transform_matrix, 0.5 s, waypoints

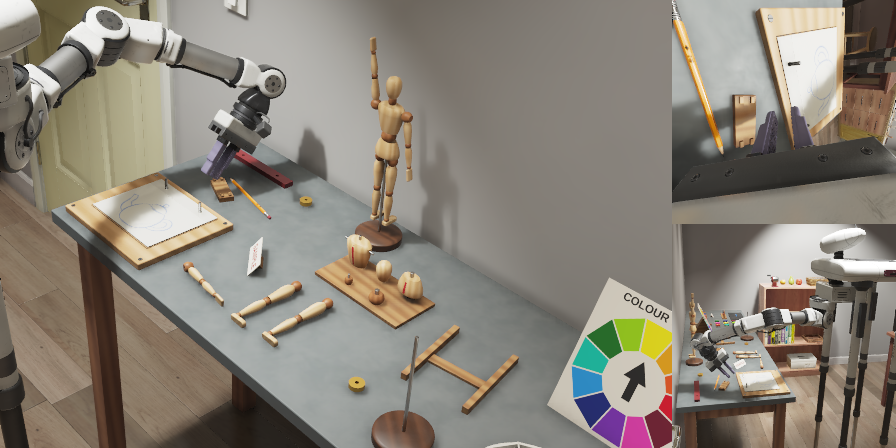R 723 39 68, -65 5 -76, -76 3 65, 20. Base. Camera -373 -1293 1056, 63 56 -54, 69 -72 6
matrix: -0.055 -0.760 -0.648 0.723 -0.998 0.026 0.054 0.039 -0.025 0.650 -0.760 0.068; gripper: 0.020
base: 0.000 0.000 0.000

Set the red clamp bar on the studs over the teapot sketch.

matrix: -0.035 -0.973 -0.228 0.843 -0.999 0.030 0.027 0.057 -0.020 0.228 -0.973 0.078; gripper: 0.050
base: 0.001 0.001 0.000
